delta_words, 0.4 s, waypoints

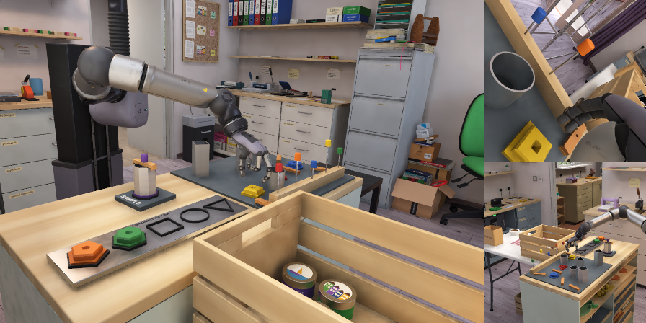R 44 277 816, -1 100 0, 87 1 -49, 49, tips 13 9 105, 20 70 105, 5 70 105, -8 33 56. Base. Camera 340, 1 28 96, 100 -5 0

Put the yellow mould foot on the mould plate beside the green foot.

R right 2 down 31 away 3 tipaway 0 close 1t500500500i500500500m500500500r500501499 B500500500
